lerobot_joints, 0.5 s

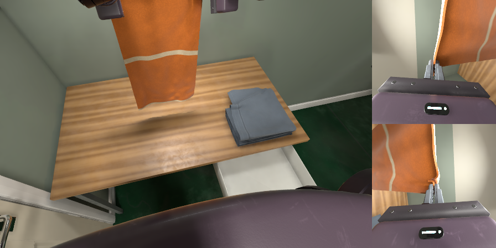R joints 129 61 -118 110 -32 -11 37, 653 -190 1360, 84 34 -41, 44 0 90, 3. L joints 132 17 -113 97 -64 -25 79, 653 32 1379, 90 1 -43, -43 0 -90, 3. Torso joints 878. Base. Head -14 57. Camera 124 -19 1575, 52 -13 -84, -25 -97 0
{"right_j1.pos": 129.4, "right_j2.pos": 61.3, "right_j3.pos": -117.8, "right_j4.pos": 109.9, "right_j5.pos": -31.9, "right_j6.pos": -10.7, "right_j7.pos": 36.6, "right_grip.pos": 2, "left_j1.pos": 132.2, "left_j2.pos": 17.0, "left_j3.pos": -112.6, "left_j4.pos": 97.2, "left_j5.pos": -63.5, "left_j6.pos": -24.8, "left_j7.pos": 78.6, "left_grip.pos": 3, "t1.pos": 877.5, "forward.pos": 0.0, "left.pos": 0.0, "turn_left.pos": 0.0, "pan.pos": -14.4, "tilt.pos": 57.3}

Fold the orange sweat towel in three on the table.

{"right_j1.pos": 121.3, "right_j2.pos": 52.3, "right_j3.pos": -118.2, "right_j4.pos": 94.5, "right_j5.pos": -22.3, "right_j6.pos": -6.9, "right_j7.pos": 31.8, "right_grip.pos": 2, "left_j1.pos": 126.5, "left_j2.pos": 12.8, "left_j3.pos": -117.1, "left_j4.pos": 82.3, "left_j5.pos": -52.4, "left_j6.pos": -24.5, "left_j7.pos": 68.0, "left_grip.pos": 2, "t1.pos": 876.8, "forward.pos": 0.0, "left.pos": 0.0, "turn_left.pos": 0.0, "pan.pos": -14.4, "tilt.pos": 57.2}
